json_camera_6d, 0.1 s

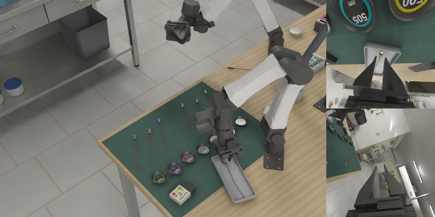R 76 -268 1640, -35 58 -74, -13 -81 -58, 18. L 218 179 1468, 20 92 35, 95 -27 16, 22. Camera 1187, -7 -72 -69
{"right": {"position": [0.076, -0.268, 1.640], "rotation": [0.929, 0.105, -0.355, -0.129, -0.808, -0.576], "gripper": 0.018}, "left": {"position": [0.218, 0.179, 1.468], "rotation": [-0.237, -0.300, 0.924, 0.951, -0.267, 0.158], "gripper": 0.022}}

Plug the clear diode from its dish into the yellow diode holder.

{"right": {"position": [0.076, -0.267, 1.640], "rotation": [0.929, 0.106, -0.355, -0.128, -0.808, -0.576], "gripper": 0.018}, "left": {"position": [0.214, 0.162, 1.454], "rotation": [-0.239, -0.299, 0.924, 0.951, -0.263, 0.161], "gripper": 0.022}}
